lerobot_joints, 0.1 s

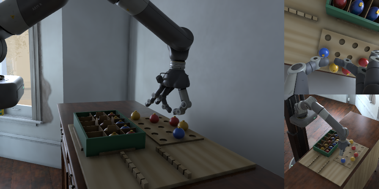R joints 26 49 22 75 -37 71 -126, 707 -131 1070, -2 4 -100, -24 97 4, 13, tips 0 -19 158, 30 120 161, 0 17 161, -30 124 157. Torso joints 904. Base. Camera 261 -821 1277, 40 90 -17, 91 -40 5
{"j1.pos": 25.8, "j2.pos": 49.5, "j3.pos": 22.4, "j4.pos": 74.7, "j5.pos": -36.7, "j6.pos": 71.2, "j7.pos": -125.7, "grip.pos": 8, "thumb_x.pos": 0.0, "thumb_y.pos": -19.4, "thumb_z.pos": 158.0, "index_x.pos": 30.3, "index_y.pos": 120.3, "index_z.pos": 160.9, "middle_x.pos": 0.0, "middle_y.pos": 16.8, "middle_z.pos": 160.5, "ring_x.pos": -30.3, "ring_y.pos": 124.3, "ring_z.pos": 157.1, "t1.pos": 904.2, "forward.pos": 0.0, "left.pos": 0.0, "turn_left.pos": 0.0}

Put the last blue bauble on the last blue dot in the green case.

{"j1.pos": 26.0, "j2.pos": 53.0, "j3.pos": 22.1, "j4.pos": 69.4, "j5.pos": -38.2, "j6.pos": 73.0, "j7.pos": -130.5, "grip.pos": 9, "thumb_x.pos": 0.0, "thumb_y.pos": -19.3, "thumb_z.pos": 158.2, "index_x.pos": 30.3, "index_y.pos": 123.8, "index_z.pos": 157.5, "middle_x.pos": 0.0, "middle_y.pos": 16.2, "middle_z.pos": 160.5, "ring_x.pos": -30.3, "ring_y.pos": 124.1, "ring_z.pos": 157.2, "t1.pos": 904.2, "forward.pos": 0.2, "left.pos": 0.0, "turn_left.pos": 0.0}
